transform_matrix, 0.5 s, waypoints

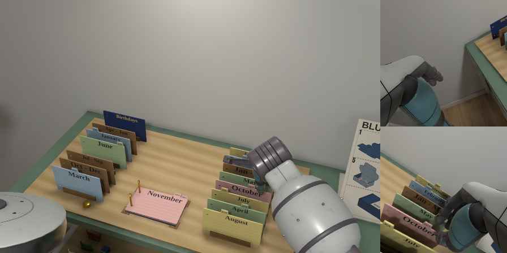R 666 -443 150, 8 -1 -100, 99 -15 8, 14, tips 21 41 153, 34 75 155, 9 75 155. L 632 493 243, 0 0 -100, -100 0 0, 119, tips 21 13 152, 30 -130 154, 6 -130 154. Base. Camera -190 -407 985, 78 16 -61, 21 -98 1
right matrix: 0.146 0.986 0.078 0.666 0.989 -0.145 -0.012 -0.443 0.000 0.079 -0.997 0.150; gripper: 0.014; thumb: 0.021 0.041 0.153; index: 0.034 0.075 0.155; middle: 0.009 0.075 0.155
left matrix: 0.000 -1.000 0.000 0.632 -1.000 0.000 -0.001 0.493 0.001 0.000 -1.000 0.243; gripper: 0.119; thumb: 0.021 0.013 0.152; index: 0.030 -0.130 0.154; middle: 0.006 -0.130 0.154
base: 0.000 0.000 0.000

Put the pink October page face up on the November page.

right matrix: 0.146 0.986 0.081 0.667 0.989 -0.145 -0.012 -0.445 0.000 0.082 -0.997 0.118
left matrix: -0.001 -1.000 0.000 0.632 -1.000 0.001 0.000 0.493 0.000 0.000 -1.000 0.243
